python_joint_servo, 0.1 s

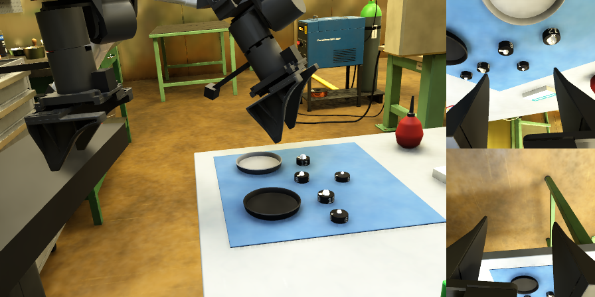R joints 48 11 94 73 92 51, 244 -58 114, 5 0 -100, 6 100 0, 75. L joints 23 44 57 47 90 0, 565 89 83, 49 -21 -85, 38 92 -1, 75. Camera 522 -579 312, -9 93 -36, 99 7 -7
right.servo_j([0.831, 0.191, 1.648, 1.270, 1.614, 0.888])
right.gripper.move(0.075)
left.servo_j([0.393, 0.763, 0.991, 0.828, 1.565, 0.002])
left.gripper.move(0.075)

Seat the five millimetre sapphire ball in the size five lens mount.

finish()
